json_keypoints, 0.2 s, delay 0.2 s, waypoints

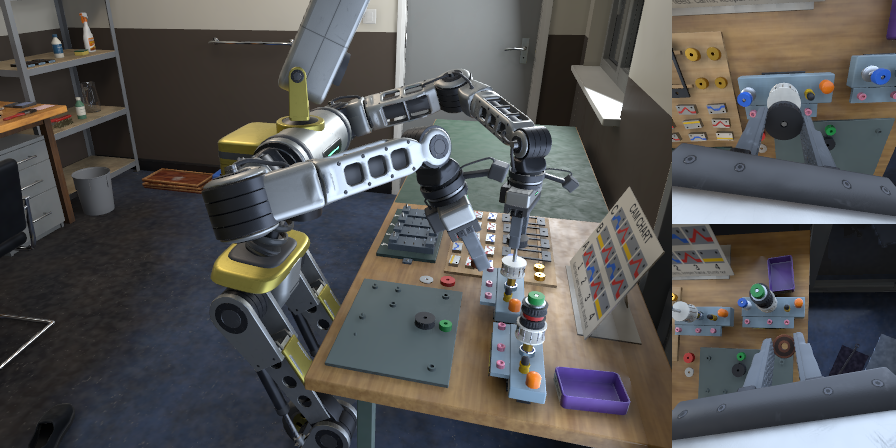R 446 -252 280, 46 12 -88, 26 -96 0, 25. L 510 43 182, 0 0 -100, -23 -97 0, 40. Base. Camera 472 -1044 703, -29 86 -43, 95 32 -2
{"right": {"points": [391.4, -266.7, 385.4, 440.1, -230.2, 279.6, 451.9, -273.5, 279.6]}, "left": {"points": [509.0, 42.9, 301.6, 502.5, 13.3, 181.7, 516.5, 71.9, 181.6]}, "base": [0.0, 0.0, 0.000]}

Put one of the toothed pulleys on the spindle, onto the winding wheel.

{"right": {"points": [391.8, -266.0, 385.5, 442.0, -235.2, 279.6, 450.7, -267.1, 279.6]}, "left": {"points": [510.1, 45.3, 296.7, 504.1, 21.2, 176.7, 515.9, 69.8, 176.8]}, "base": [-0.4, 0.1, 0.001]}
